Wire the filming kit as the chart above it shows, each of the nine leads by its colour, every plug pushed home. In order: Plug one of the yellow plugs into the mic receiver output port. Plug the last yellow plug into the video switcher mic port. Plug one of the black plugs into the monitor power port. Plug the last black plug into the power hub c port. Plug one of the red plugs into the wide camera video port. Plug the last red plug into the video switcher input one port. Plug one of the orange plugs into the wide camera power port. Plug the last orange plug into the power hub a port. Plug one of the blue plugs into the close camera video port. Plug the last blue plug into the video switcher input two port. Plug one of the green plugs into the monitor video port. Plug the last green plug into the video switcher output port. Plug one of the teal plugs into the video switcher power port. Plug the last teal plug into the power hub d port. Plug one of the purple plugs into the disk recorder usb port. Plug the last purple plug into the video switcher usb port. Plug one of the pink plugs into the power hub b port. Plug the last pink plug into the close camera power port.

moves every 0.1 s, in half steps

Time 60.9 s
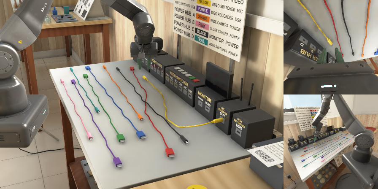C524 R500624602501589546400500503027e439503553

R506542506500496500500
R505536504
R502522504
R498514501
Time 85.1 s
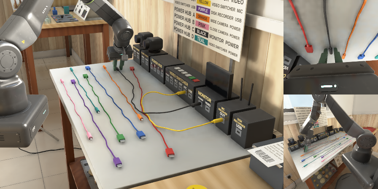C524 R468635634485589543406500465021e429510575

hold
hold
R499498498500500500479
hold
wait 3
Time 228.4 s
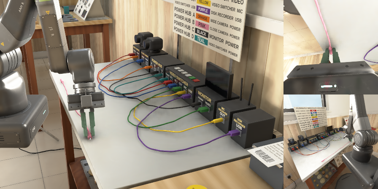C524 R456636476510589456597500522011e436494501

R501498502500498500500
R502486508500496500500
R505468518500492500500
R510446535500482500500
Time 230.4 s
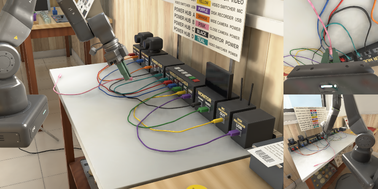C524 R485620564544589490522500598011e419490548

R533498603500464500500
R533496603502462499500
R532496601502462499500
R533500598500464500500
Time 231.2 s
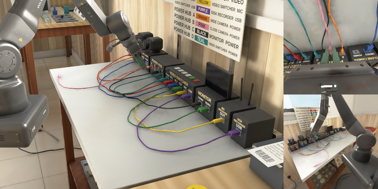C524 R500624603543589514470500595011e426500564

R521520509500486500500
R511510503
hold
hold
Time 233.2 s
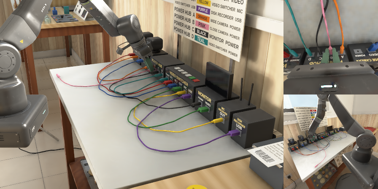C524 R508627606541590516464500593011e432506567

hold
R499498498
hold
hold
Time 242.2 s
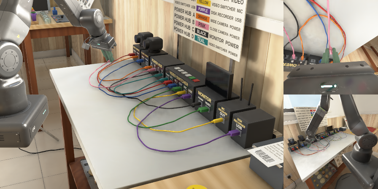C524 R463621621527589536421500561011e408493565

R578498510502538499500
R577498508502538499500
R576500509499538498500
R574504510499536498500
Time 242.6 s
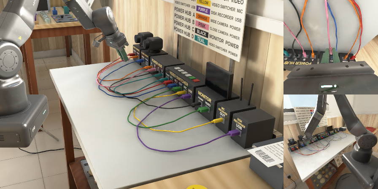C524 R480621624536589527441500581011e415498569

R565514510500534500500
R553524510500530500500
R537526509500522500500
R524522507502514499500
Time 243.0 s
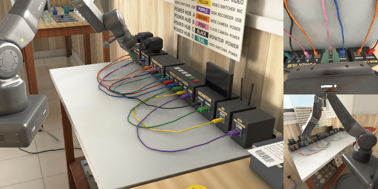C524 R492626627541589518461500592011e422506575

R513510502
hold
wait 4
R497498499
hold
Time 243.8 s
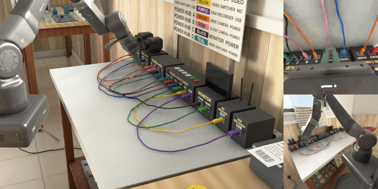C524 R494627627542589517463499593011e423507576

hold
hold
R504498500499502498500
R513498502
R516498505
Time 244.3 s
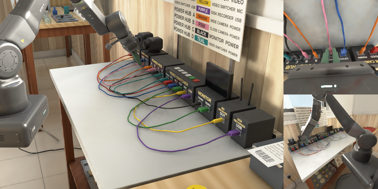C524 R495627628543589516464500593011e424508577

R515498503
R514496504
R517496507
R520498507
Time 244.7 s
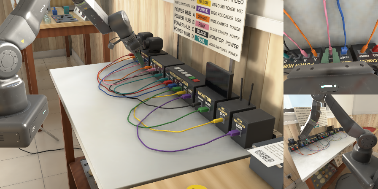C524 R498627628542589516464500593011e425509578

R521498509503500496500
hold
hold
R506498503
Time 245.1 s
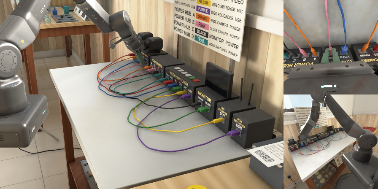C524 R499627629542590516464500593011e425510578

R500498500
R499498498
hold
hold
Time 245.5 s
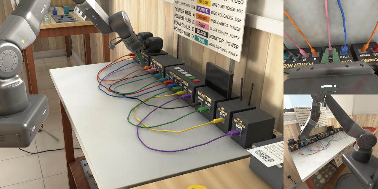C524 R499627629543589516464500593011e425509578

R500496500500500500519
hold
hold
hold
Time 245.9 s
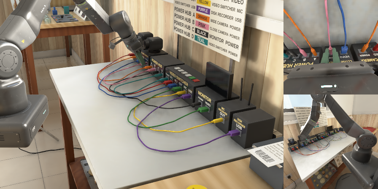C524 R499627629542589516464500593011e425509578

hold
hold
R495492496
R488478495
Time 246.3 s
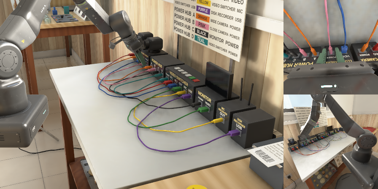C524 R499626629543589516464500593030e425509577

R476460490
R466444484
R453434480
R439428476
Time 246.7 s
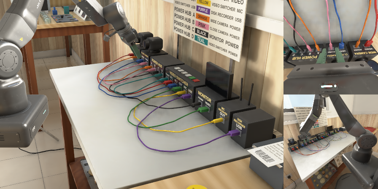C524 R492615626543589517464500593030e417500571

R430428472
R430432472
R441444475
R459460484
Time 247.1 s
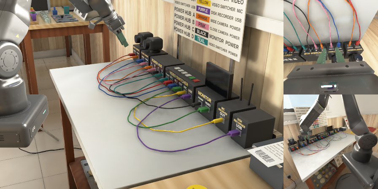C524 R477601620543589517464500593030e405489560

R477478492
R491492496
hold
hold
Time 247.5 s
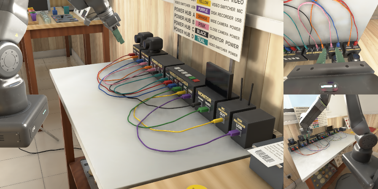C524 R474598619543589516464500593030e402488557

hold
hold
R501498497
hold
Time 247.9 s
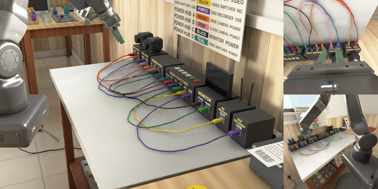C524 R474598619543589516464500593030e402488557

hold
hold
hold
hold
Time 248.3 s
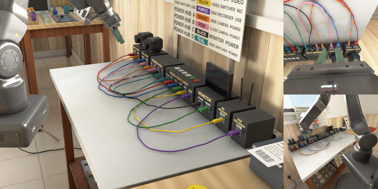C524 R474598619543589516464500593030e402488557

done
